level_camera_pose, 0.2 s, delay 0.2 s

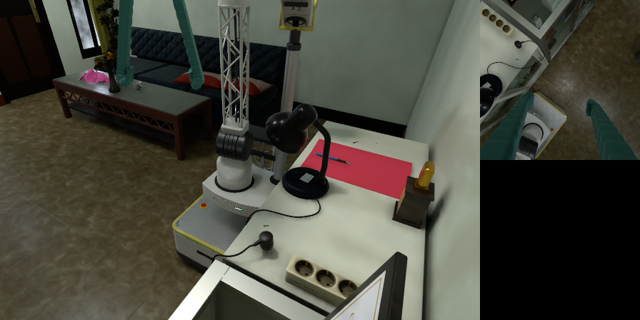R -194 226 708, -3 100 1, -100 -3 -1, 150. Camera 581, 1 55 84, 100 -2 0
R452556427497600501400497499150

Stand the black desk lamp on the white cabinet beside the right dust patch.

R476558430500600500402500480138
